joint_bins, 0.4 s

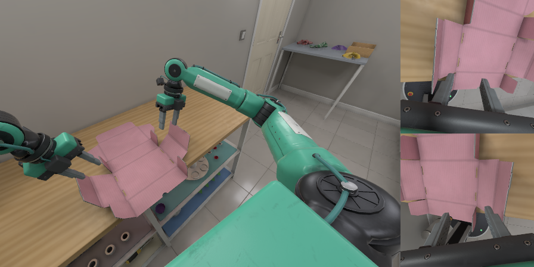R joints 71 44 -55 100 95 -101 35, 582 -198 190, -7 33 -94, 33 -88 -33, 60. L joints 89 42 -80 115 -86 78 -98, 528 93 183, 7 -34 -94, 16 -93 34, 46. Torso joints 630. Base. Head -34 43. Camera 125 -46 567, 61 -41 -68, -56 -83 0

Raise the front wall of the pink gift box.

159 132 87 160 129 125 37 140 135 113 114 159 104 141 175 107 129 128 128 128 128 128
